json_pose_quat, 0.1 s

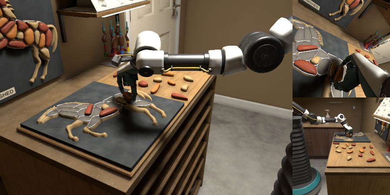R 652 -250 65, 0 0 -100, 72 -69 0, 37, tips 14 11 124, 15 81 125, 7 45 64, -10 42 57, -22 41 52. Base. Camera 464 514 471, 14 -87 -47, -99 -15 -1
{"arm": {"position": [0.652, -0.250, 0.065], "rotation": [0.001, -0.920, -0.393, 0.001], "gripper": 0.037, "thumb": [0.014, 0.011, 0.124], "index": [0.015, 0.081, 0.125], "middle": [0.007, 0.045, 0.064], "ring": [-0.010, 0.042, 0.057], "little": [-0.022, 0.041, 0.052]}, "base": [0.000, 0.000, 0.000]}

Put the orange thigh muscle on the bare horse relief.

{"arm": {"position": [0.652, -0.249, 0.053], "gripper": 0.021, "thumb": [0.015, 0.019, 0.124], "index": [0.016, 0.073, 0.125], "little": [-0.021, 0.040, 0.052]}}
